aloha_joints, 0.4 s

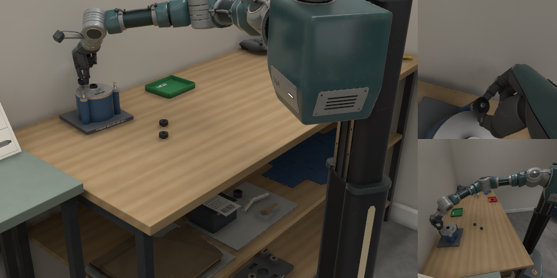R joints 41 77 -46 64 49 -64 68, 472 -704 118, 0 0 -100, 28 -96 0, 9, tips 12 30 123, 16 64 125, 6 45 63, -10 43 55, -22 42 51. Torso joints 743. Base. Camera 514 959 731, -23 -86 -45, -97 26 1
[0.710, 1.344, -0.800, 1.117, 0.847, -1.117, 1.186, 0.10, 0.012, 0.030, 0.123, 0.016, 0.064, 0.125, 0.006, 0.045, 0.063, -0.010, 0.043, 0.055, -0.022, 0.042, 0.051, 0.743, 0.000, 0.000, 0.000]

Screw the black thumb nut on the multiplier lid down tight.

[0.714, 1.339, -0.800, 1.109, 0.846, -1.119, 1.179, 0.00, 0.025, 0.061, 0.109, 0.021, 0.034, 0.111, 0.006, 0.045, 0.063, -0.010, 0.043, 0.056, -0.022, 0.042, 0.051, 0.743, 0.000, 0.000, -0.001]
